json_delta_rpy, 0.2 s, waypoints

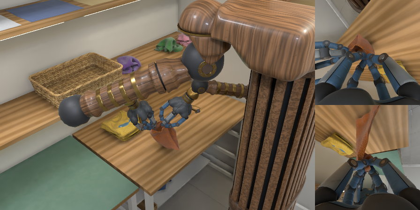R 474 -7 226, 44 40 -80, -31 91 28, 2, tips 0 -6 178, 11 3 178, -4 15 178, -21 0 173. L 521 64 224, -11 -44 -89, -17 89 -41, 4, tips 0 9 179, 14 -2 179, -1 -14 178, -7 -2 180. Base. Camera -407 936 1196, 59 -59 -55, -72 -69 -3

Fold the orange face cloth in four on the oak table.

{"right": {"position": {"x": 2.4, "y": -9.2, "z": 14.7}, "rotation": {"roll": -2.4, "pitch": -0.6, "yaw": 8.0}, "grip": 0.00, "thumb": {"thumb_x": 0.0, "thumb_y": 29.2, "thumb_z": -21.8}, "index": {"index_x": -43.1, "index_y": -3.8, "index_z": -36.6}, "middle": {"middle_x": 4.6, "middle_y": -42.2, "middle_z": -34.2}, "ring": {"ring_x": 28.4, "ring_y": 0.7, "ring_z": -19.5}}, "left": {"position": {"x": -8.9, "y": -3.1, "z": 15.3}, "rotation": {"roll": -2.2, "pitch": -1.2, "yaw": 8.5}, "grip": 0.00, "thumb": {"thumb_x": 0.0, "thumb_y": -15.6, "thumb_z": -9.4}, "index": {"index_x": -22.5, "index_y": 1.8, "index_z": -13.5}, "middle": {"middle_x": 0.5, "middle_y": 19.3, "middle_z": -11.4}, "ring": {"ring_x": 23.5, "ring_y": 1.9, "ring_z": -16.2}}, "base": {"forward": 0.0, "left": -0.1, "turn_left": 0.0}}
